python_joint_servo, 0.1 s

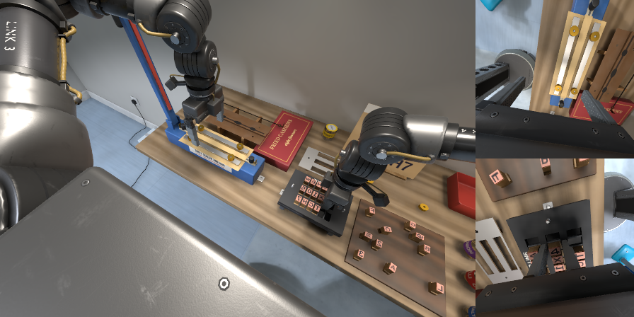R joints 96 7 -112 102 -68 1 94, 471 -64 72, 0 0 -100, -100 1 0, 27. L joints 123 48 -122 126 -72 14 73, 431 331 209, 0 0 -100, 100 -2 0, 110. Torso joints 760. Base. Camera 114 38 620, 52 31 -80, 51 -86 0
right.servo_j([1.674, 0.130, -1.959, 1.777, -1.185, 0.021, 1.646])
right.gripper.move(0.027)
left.servo_j([2.155, 0.840, -2.134, 2.200, -1.261, 0.242, 1.266])
left.gripper.move(0.110)
torso.move(0.760)
base.move(0.000, 0.000, 0.000)

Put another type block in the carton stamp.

right.servo_j([1.681, 0.133, -1.954, 1.786, -1.190, 0.025, 1.651])
right.gripper.move(0.034)
